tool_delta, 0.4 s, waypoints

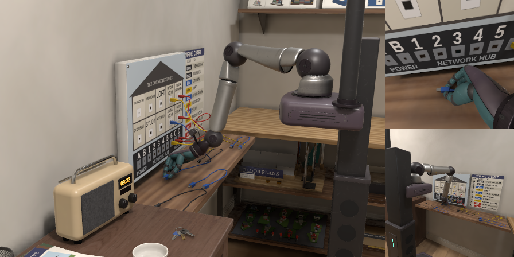R -94 603 1683, -43 74 -52, -77 1 64, 1, tips 15 35 124, 19 56 126, 6 45 64, -10 42 57, -22 41 52. Base. Camera 624, 0 24 97, 100 -1 0

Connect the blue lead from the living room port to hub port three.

R524476490502498522499t502514495i501483493m500500499r500501498l500501499 B500500500
